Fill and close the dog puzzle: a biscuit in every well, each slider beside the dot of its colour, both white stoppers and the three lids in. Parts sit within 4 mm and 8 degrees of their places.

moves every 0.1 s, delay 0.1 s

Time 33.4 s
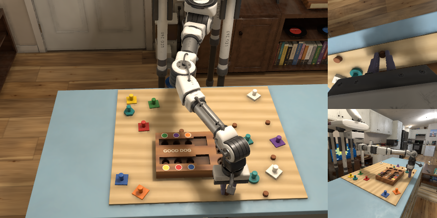C545 R555770419500600500400500494018e516707501

R478474520e464483512
R470481527e454489518
R466487531e451491523
R464492534501501500500e452494526
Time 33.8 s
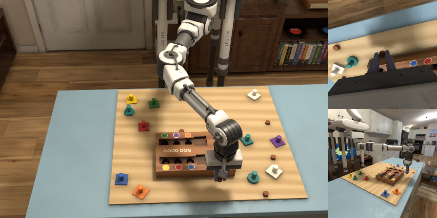C545 R547759426500600500400500494018e502699506

R463495535e455494528
R463498535e457496531
R462499535e460497532
R462500534e462498535
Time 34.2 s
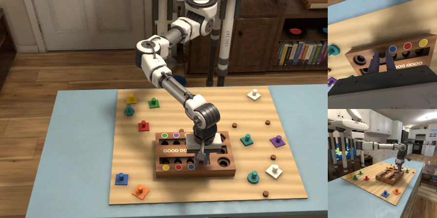C545 R531757440500600500400500495018e483697518

R463500534e466497535
R463501534
R464501534500501500500
R467502531
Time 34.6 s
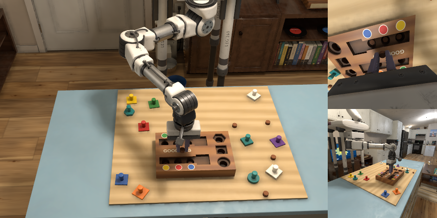C545 R515756455500600500400500495018e468696532

R472502526
R480503519
R487503512
R494502505e497498506
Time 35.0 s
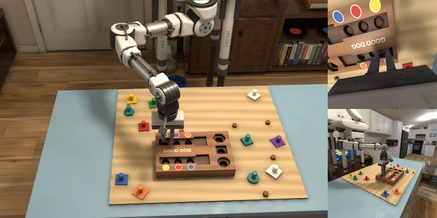C545 R504757466501600499400501496018e459697545

Re500496501
R500500500
hold
hold
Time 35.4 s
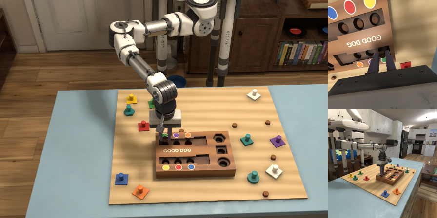C545 R502758467501600500400501496018e458696547

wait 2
R500507499
R499514499
R500516500
R500513500
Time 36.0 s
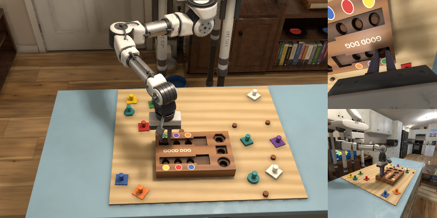C545 R502761467500600500400500496018e458698547

R500509500
R500505500500500500510
R500502500500500500505
hold
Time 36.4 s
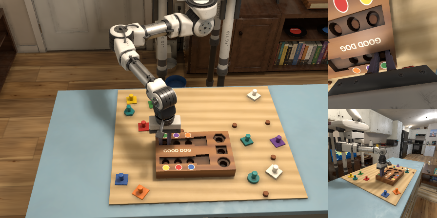C545 R502765467500600500400500496018e458700547

hold
hold
hold
hold
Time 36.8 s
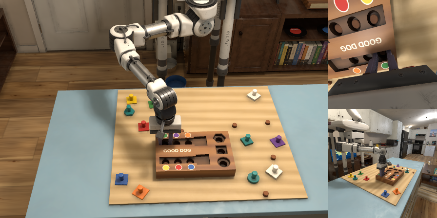C545 R502765467501600500400501496023e458700547

hold
R501487500
R502474502500500500511e501484501
R508471510
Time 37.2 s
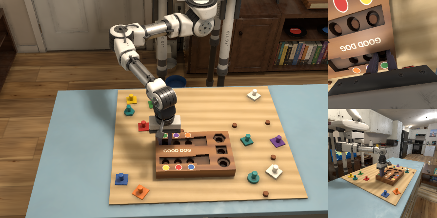C545 R502763467501600500400501496023e458700547

R515476520
R522487529
R527496535
R527506536501500500500e495496512
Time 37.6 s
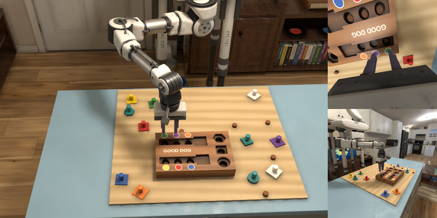C545 R506753472500600499400500496034e457694550

R525513533e497501507
R517522522e497508504
R509529511e498514500
R503526504
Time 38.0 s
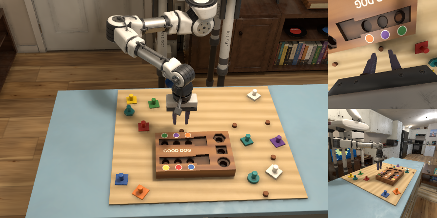C545 R517758487500600500400500496034e455695554

R501518501
R500509500
hold
hold
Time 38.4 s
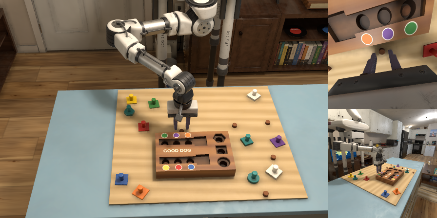C545 R518766488501600500400501496034e455699553

hold
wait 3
R500508500500499500500
R501515500500499500494
R501513500500499500500
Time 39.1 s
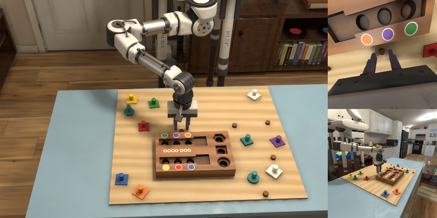C545 R518767488501600500400501495034e455700553

R500507500
hold
hold
R500500500500500500488
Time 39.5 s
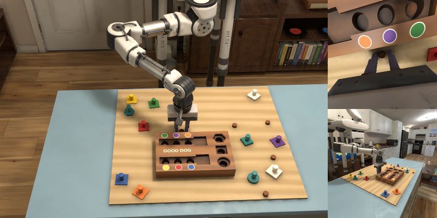C545 R518771488501600500400501494028e455702553

hold
R500500501500500500496
hold
R500500500
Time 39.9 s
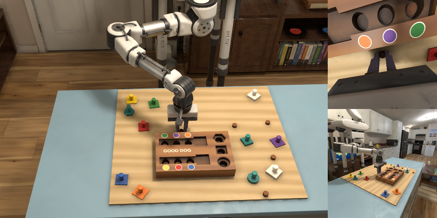C545 R518771488501600500400501494018e455702553

hold
hold
R500487500
R500474499e501484501
R499466494
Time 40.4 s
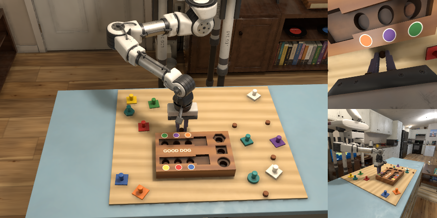C545 R518768488501600500400501495018e455701553

R497468486
R493478474
R490490464500501500500
R490498463e510499480
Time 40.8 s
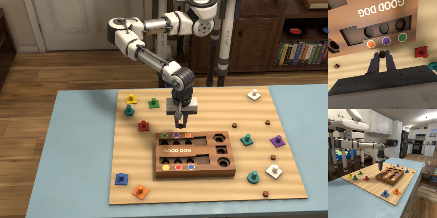C545 R516756481501600500400501495018e457695551

R491502467e509499483
R493503477
R496504486
R498503493
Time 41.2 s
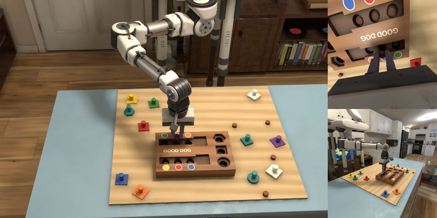C545 R513757468500600500400500495018e461695543

hold
hold
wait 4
R500506500
R500513499
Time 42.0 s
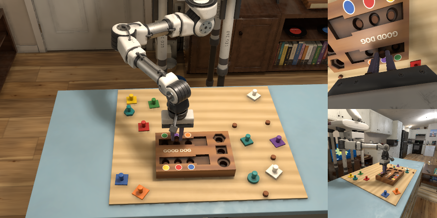C545 R513758467500600500400500495018e461696542

R500516499
R500514500
R500509500
R500505500500501500510
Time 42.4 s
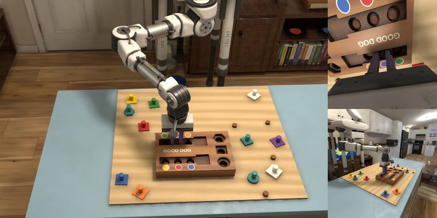C545 R513763467500600500400500495018e461699542

R500502500500500500505
R500500500500500500500
hold
hold
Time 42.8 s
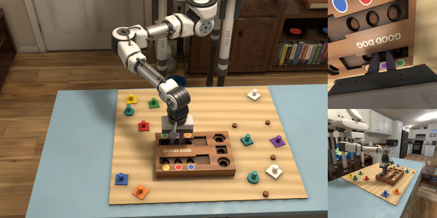C545 R513765467500600500400500496022e461700542

hold
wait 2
R502488501
R507476503500500500511e501485501
R519474509e504483497
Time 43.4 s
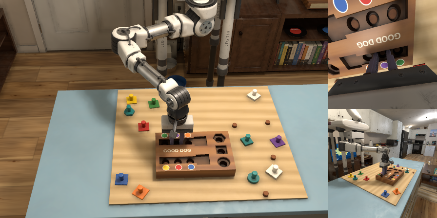C545 R513763467500600500400500496023e461699542

R533481516e505487495
R544491521e507491491
R550497524
R551500525
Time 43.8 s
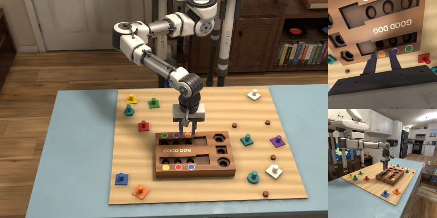C545 R525755473500600500400500496034e463693540

R551501525e514498481
R551503524e518496478
R551505524e522497475
R550508524e524500474
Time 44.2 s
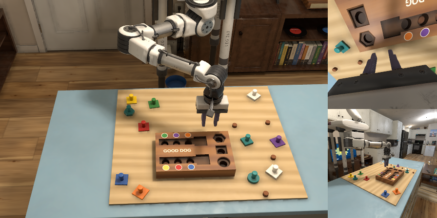C545 R547755484500600500400500496034e469692532

R548510524e526501474
R542515521
R534518516
R521519510
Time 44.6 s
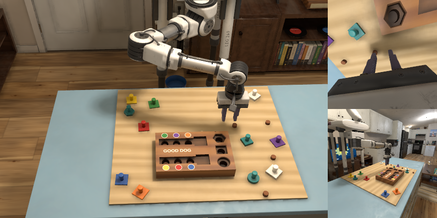C545 R566759494500600500400500496034e480692521

R510515504
R503509501
hold
hold
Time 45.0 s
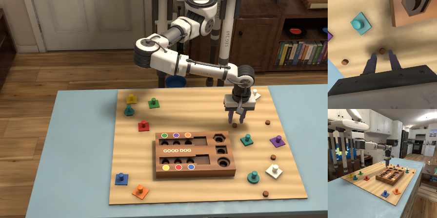C545 R572766497500600500400500496034e484696517

hold
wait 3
R500508501500499500500
R500516502500498500494
R500515502
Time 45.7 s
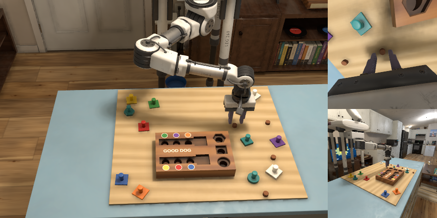C545 R572767497500600500400500495034e484697517

R500507500
R499502500
hold
R500500500500500500488
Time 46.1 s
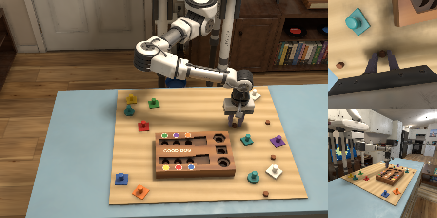C545 R572771497500600500400500494028e484699516

hold
R500500500500500500496
hold
hold
R498488499e499491502
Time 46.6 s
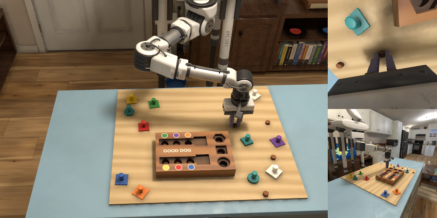C545 R572771497500600500400500494018e484699516

R495475497e497483505
R484471490
R472474483
R461481477500501500500
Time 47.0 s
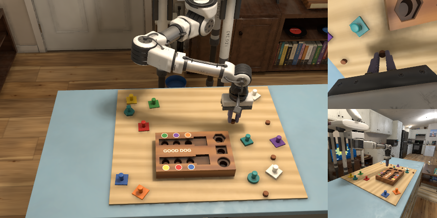C545 R568762494501600500400501494018e482694519

R455487474
R452492472e478498523
R452495471e481499521
R452498471e484500519
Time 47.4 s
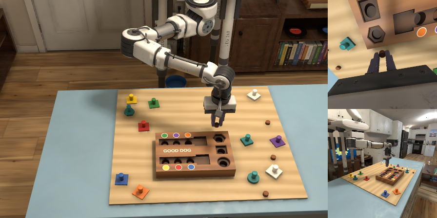C545 R551757485501600500400501495018e472693529

R453500472e487502516
R457501474e490504512
R463502478e493502509
R473503485500501500500e496503505
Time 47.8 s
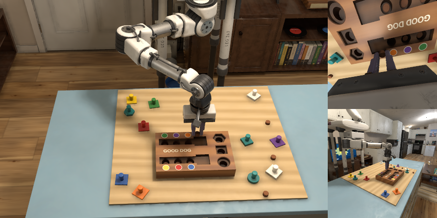C545 R530756471501600500400501495018e466694535

R484504491
R493503495
hold
R500500500
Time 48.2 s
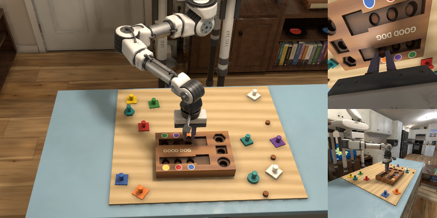C545 R524758468501600500400501496018e465695537

hold
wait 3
R500506500
R500513500
R500516500
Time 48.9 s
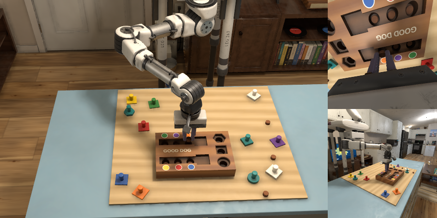C545 R524759468501600500400501496018e465695537

R500514500
R500509500
R500505500500500501510
R500502500500500501505
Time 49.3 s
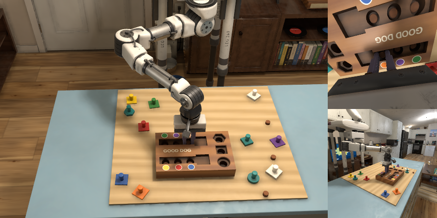C545 R524764468501600500400501496018e464699537

hold
hold
hold
hold
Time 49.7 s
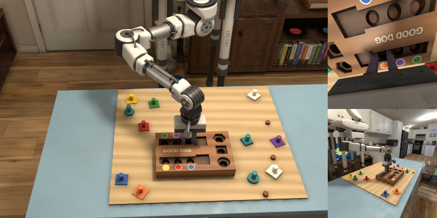C545 R524765468500600500400500496023e465699536

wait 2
R502487500
R507475499500500500511e503486498
R522474497e510485489
R537481494e518489479
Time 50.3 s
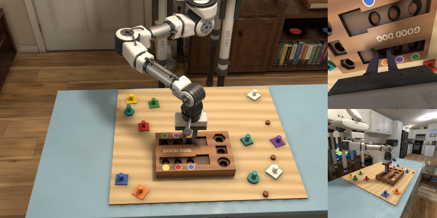C545 R525760468500600500400500496023e465696536

R549491492500500500500e526493471
R554496491e531496468
R557499491e533500468
R557500491e537501468
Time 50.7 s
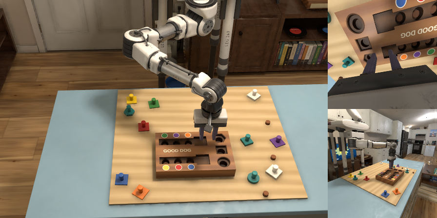C545 R544754465500600500400500496034e475693525

R557502492e539501470
R557503492e540502473
R557504491e543501475
R556505491e545503477
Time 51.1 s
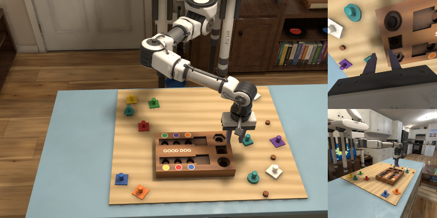C545 R568755462500600500400500496034e492693512

R556506491499500499500e547505479
R554510492e546509482
R548515493e542510486
R538518494e535510490
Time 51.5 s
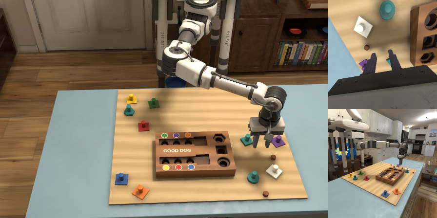C545 R591758458500600500400500496034e512695503

R524517496
R511514498
R504509499
hold
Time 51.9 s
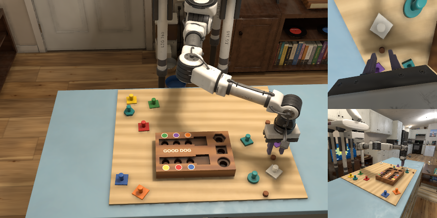C545 R603765457500600500400500496034e523699500

R500500500
hold
hold
hold
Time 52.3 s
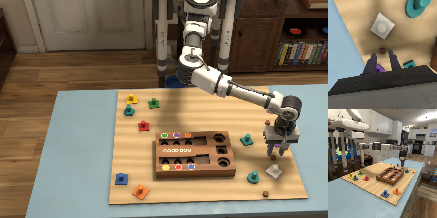C545 R603766457500600500400500496034e523700500

hold
R499509500500499500500
R499516500500498500494
R499515500
R500508500
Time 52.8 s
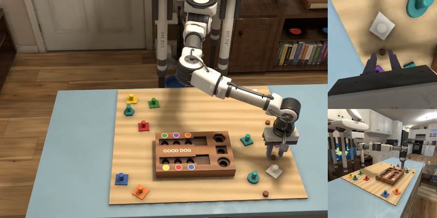C545 R603769457500600500400500494034e523702500

R500503500
hold
R500500500500500500488
hold
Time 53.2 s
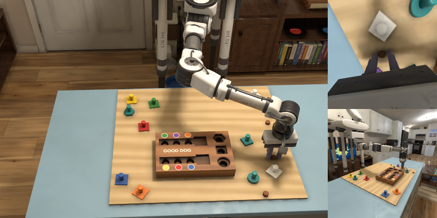C545 R603771457500600500400500494028e523703500

R500500500500500500496
hold
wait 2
R498487500
R494475499e496486501
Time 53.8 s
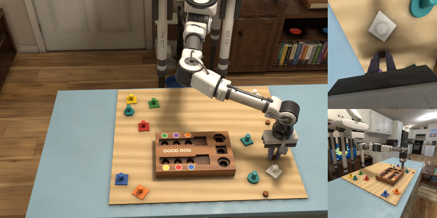C545 R603771457500600500400500494018e523703500

R484470497e487481504
R473474494
R462481491
R455487488
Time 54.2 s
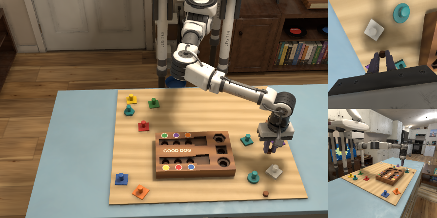C545 R594760455500600499400500494018e517697501

R452492488e468496511
R451495488500499501500e470495512
R451498488e472497512
R452500489e473501512
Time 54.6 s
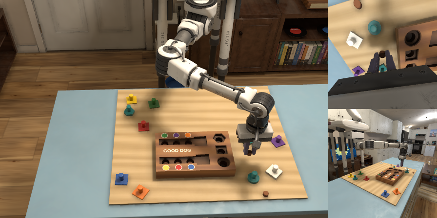C545 R574756449500600499400500493018e504695505

R457501490e477501511
R463502491500499500500e482502509
R474503493e489500506
R484504496
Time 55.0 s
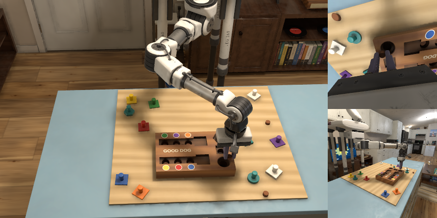C545 R557757445500600500400500492018e494696510

R492503498
hold
hold
hold
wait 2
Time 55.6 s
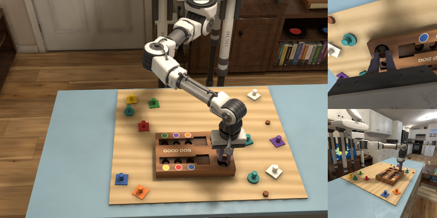C545 R554758444500600499400500492018e492696511

hold
R501506499
R501511499
R500510499
R500505499500500500510
R500502500500500500505
